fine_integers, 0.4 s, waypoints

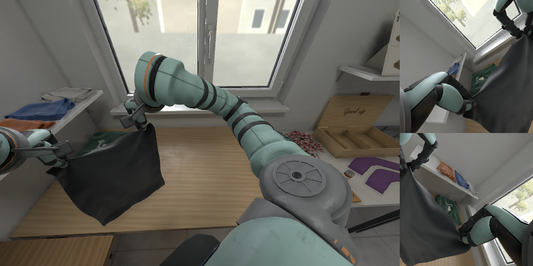R 408 -121 1293, 17 3 -99, 97 18 17, 0, tips 10 29 105, 16 41 105, 4 43 106. L 400 56 1292, 18 -2 -98, -98 10 -18, 0, tips 14 -28 104, 14 -42 105, 4 -40 105. Base. Head -40 40. Camera 68 -55 1532, 57 -49 -65, -64 -76 1
40844,-12121,129263,19395,23250,2016,0,992,2944,10458,1637,4073,10493,445,4251,10609,39971,5597,129228,-20194,22388,-1987,0,1375,-2818,10431,1435,-4179,10499,447,-3969,10462,0,0,0,-6999,7000

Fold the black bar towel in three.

40768,-12093,129302,19438,23266,2104,0,1492,5000,9665,1644,2832,9955,435,3614,10202,39889,5625,129265,-20185,22385,-2015,0,1404,-4592,9733,1652,-2966,9967,430,-3432,10161,-1589,264,-2444,-6982,7000
